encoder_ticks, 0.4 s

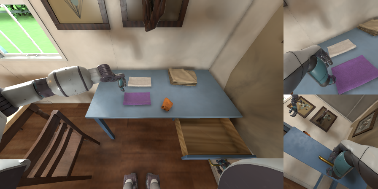R joints -28 66 -54 84 -104 -89 166, 148 -546 713, 81 0 -58, 58 0 81, 27, tips 21 34 153, 30 82 154, 6 82 154. L joints 73 52 -83 110 46 -60 72, 661 152 975, -7 -20 -98, -100 -1 7, 44, tips 21 -26 153, 30 -90 155, 6 -90 155. Torso joints 569. Base. Head 0 50. Camera 104 0 1544, 64 0 -77, 0 -100 0
1728,2799,1432,3004,863,1030,3942,27,21,34,153,30,82,154,6,82,154,2876,2643,1106,3301,2571,1371,2862,44,21,-26,153,30,-90,155,6,-90,155,569,0,0,2048,2047,2617

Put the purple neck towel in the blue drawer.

1674,2859,1425,3083,886,1007,3905,36,21,28,153,30,88,154,5,88,154,2876,2643,1106,3300,2572,1371,2862,44,21,-26,153,30,-90,154,6,-90,155,569,0,0,2048,2048,2617
